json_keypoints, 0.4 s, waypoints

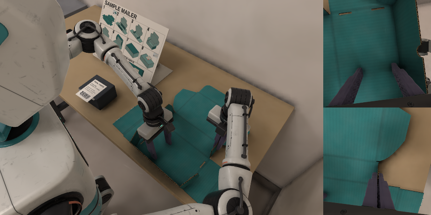R 560 -178 53, -3 0 -100, 14 -99 -1, 2. L 398 -42 17, 3 -17 -98, -99 -16 0, 72. Base. Camera 144 -365 790, 39 49 -78, 78 -62 0
{"right": {"points": [564.0, -178.6, 172.6, 558.3, -167.1, 52.8, 561.5, -189.1, 52.6]}, "left": {"points": [394.7, -21.5, 134.6, 352.7, -49.8, 16.5, 443.7, -35.2, 16.6]}, "base": [0.0, 0.0, 0.000]}

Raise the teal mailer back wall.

{"right": {"points": [554.6, -180.4, 177.8, 549.0, -168.5, 58.0, 552.3, -191.3, 57.8]}, "left": {"points": [394.2, -20.7, 120.7, 351.9, -49.0, 2.6, 443.0, -34.5, 2.5]}}
